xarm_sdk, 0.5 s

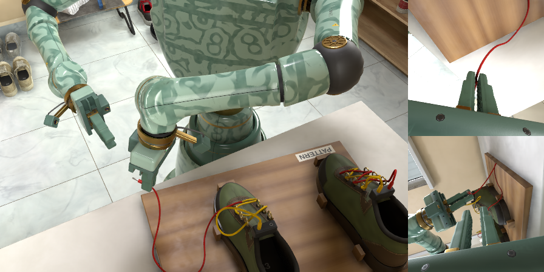R 456 -138 143, 58 81 -11, -11 -5 -99, 14. L 537 -7 153, 16 -13 -98, 99 -1 17, 6. Base. Camera 973 256 862, -62 -21 -75, -33 95 1
right.set_servo_cartesian([455.6, -138.2, 142.9, -96.1, 3.5, -35.9])
right.set_gripper_position(109)
left.set_servo_cartesian([536.7, -6.6, 153.1, 170.3, 7.5, 88.1])
left.set_gripper_position(44)
base.move(0.0, 0.0, 0.0)

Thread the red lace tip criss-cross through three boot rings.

right.set_servo_cartesian([455.5, -138.5, 142.9, -96.1, 3.4, -36.0])
left.set_servo_cartesian([503.7, -56.2, 188.3, 170.2, 14.4, 111.0])
left.set_gripper_position(4)
